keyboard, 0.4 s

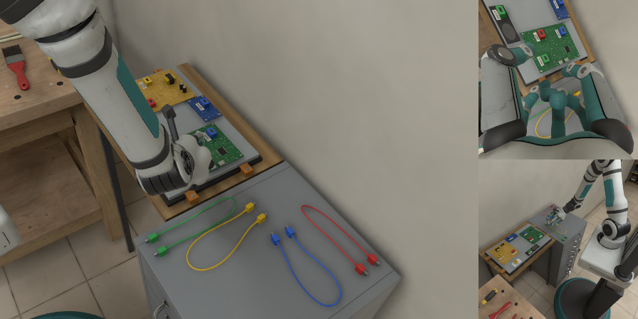R -51 690 615, 13 69 71, 80 35 -49, 55, tips 0 -65 147, 21 -7 147, -10 -14 108, 14 -19 85, -21 -7 147. Base. Camera 853, 5 74 67, 100 -6 0

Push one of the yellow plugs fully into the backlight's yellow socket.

> d31 f24 s22 i6 e28 j13 z2
